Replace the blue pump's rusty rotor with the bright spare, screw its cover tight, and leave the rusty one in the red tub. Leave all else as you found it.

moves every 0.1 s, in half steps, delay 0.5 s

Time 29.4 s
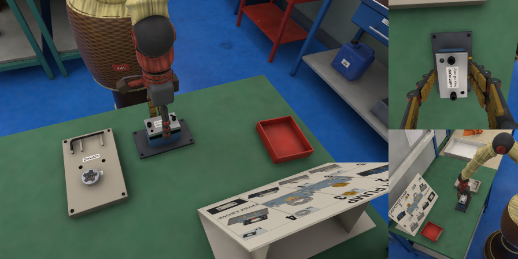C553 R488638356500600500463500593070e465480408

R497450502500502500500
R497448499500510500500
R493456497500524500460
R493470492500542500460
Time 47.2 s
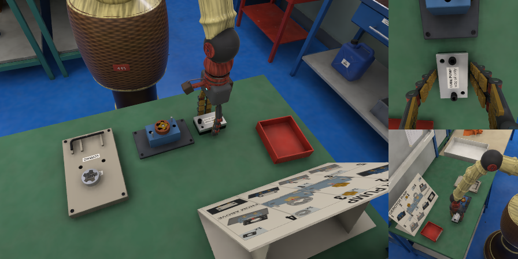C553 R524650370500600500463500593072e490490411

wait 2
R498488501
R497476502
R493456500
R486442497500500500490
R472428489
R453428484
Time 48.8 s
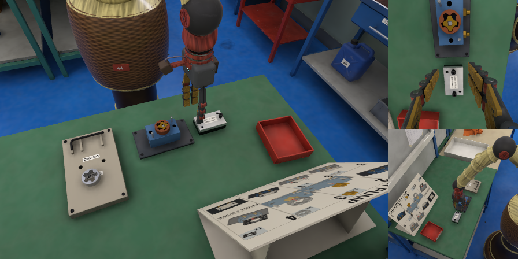C553 R509630365501600500463500593062e476476416

R481498495
R493498500
hold
hold
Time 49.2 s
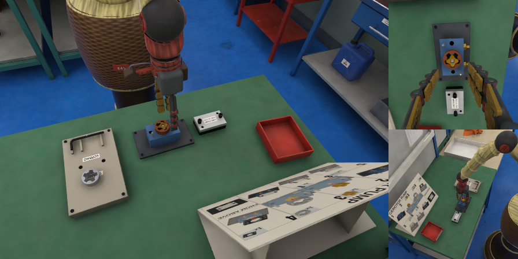C553 R491630357501600501463500593062e466475412

R497500502
R497504502
R498512501
R500518500
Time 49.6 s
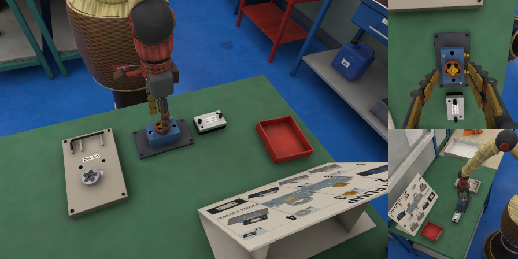C553 R488631356500600500463500593062e464475411

R498522501
R498522501498500501460
R498516501500500500460
R499508503499500498460
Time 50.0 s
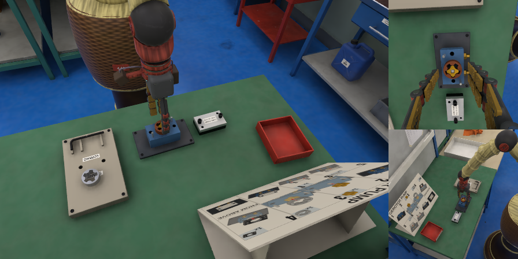C553 R488632356500600500463500593062e464476410

hold
R497498502500500500460
R498496501500500500460
R498496501500500500460
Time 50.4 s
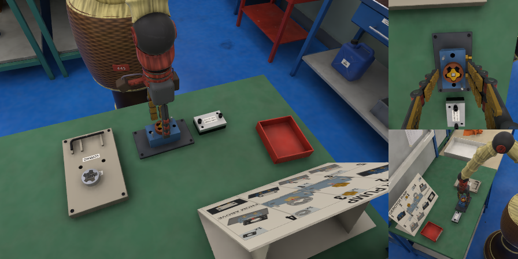C553 R488637356500600500463499593062e466479407

R498496501500500500490
R498496501500500500490
R497496502500500500490
hold
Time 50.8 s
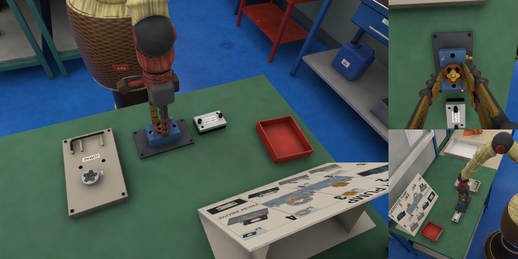C553 R488638356500600500463500593042e466479407

hold
R499494503
R499488503
R498478501
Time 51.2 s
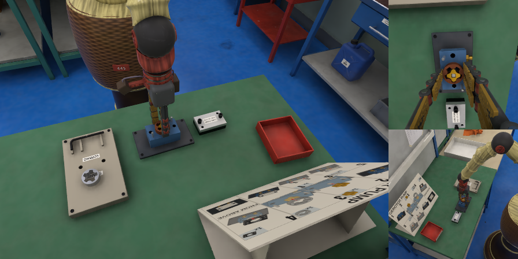C553 R488638355500600500463500593042e466480407

R498468501
R501458502
R511454503
R536460502
R562474502
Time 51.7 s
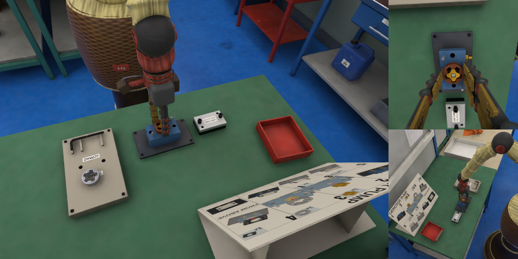C553 R488637356500600500463500593042e466479408

R590490502500500500500
R606498502
R614498504
R614498504
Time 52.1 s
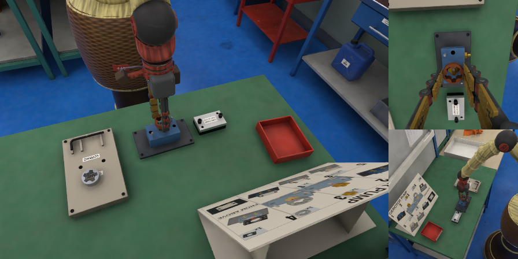C553 R490629356500600500463500593042e465474413

R610498504
R609500502500498496500
R609504502501494497500
R611508503499490498500
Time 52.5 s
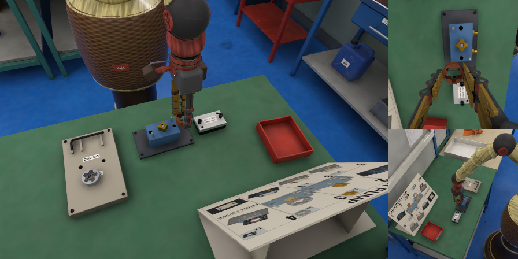C553 R506627356499600500463499593042e473476413

R611512503499486498500
R607514503499484498500
R607514503501484497500
R609514502500484496500
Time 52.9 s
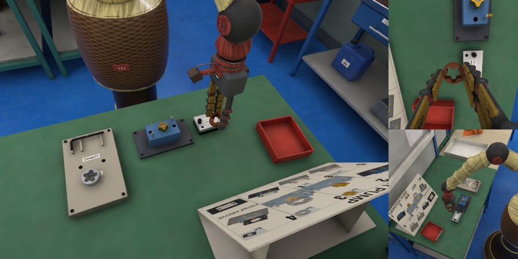C553 R532628356499600500462500593042e488484413

R604514503498484497500
R595512503499484498500
R572508503499488498500
R546504503499492498500
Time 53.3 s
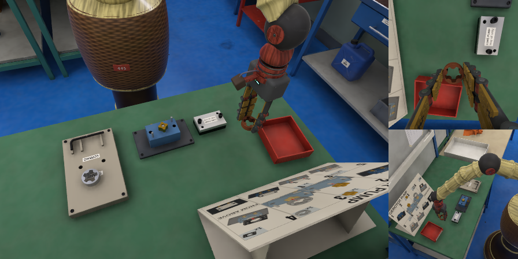C553 R553631356499600500455499589042e498491412

R519498500
hold
R498494501
hold
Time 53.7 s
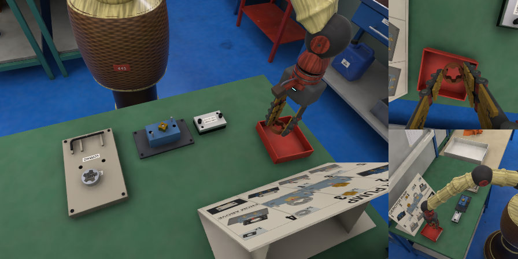C553 R577635357499600500444499583042e512505412

hold
R498502501
R496510500
R496524500
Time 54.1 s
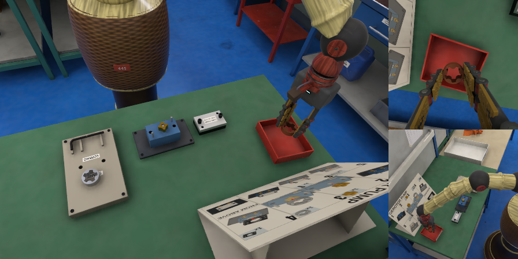C553 R581636357500600500442500581042e513506412

R495534499
R495540499
R495536499499500498500
R496528500
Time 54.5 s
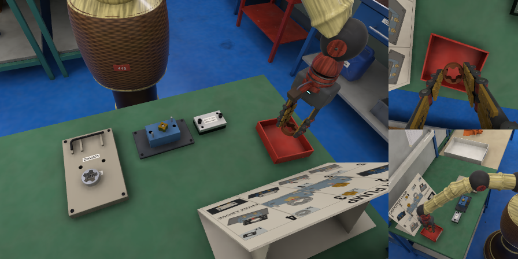C553 R582637357499600500442500581042e514507412

R497518502
R497508502
R497504502
hold
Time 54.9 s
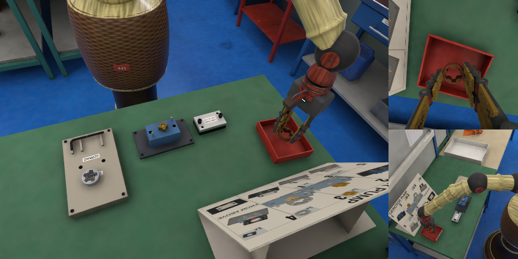C553 R581644356499600500442499581042e515513410

hold
hold
R499496503500500500516
hold
